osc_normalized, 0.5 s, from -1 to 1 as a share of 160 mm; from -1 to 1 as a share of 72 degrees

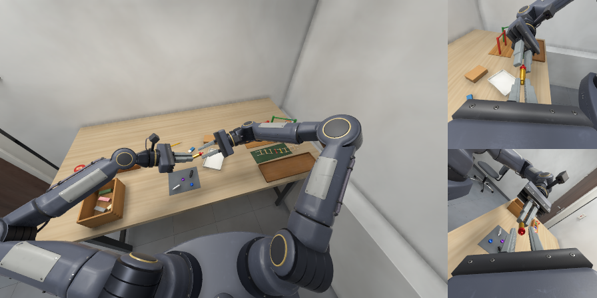R 458 22 190, -23 95 -21, 61 31 73, 26. L 442 77 187, 23 -87 -44, -97 -26 0, 9. Camera 50 -10 675, 65 -9 -76, -14 -99 0

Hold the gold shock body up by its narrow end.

[-0.003, -0.003, -0.001, 0.182, -0.734, 0.161, 0.53, 0.000, 0.000, 0.000, 0.000, 0.000, 0.000, 1.00]
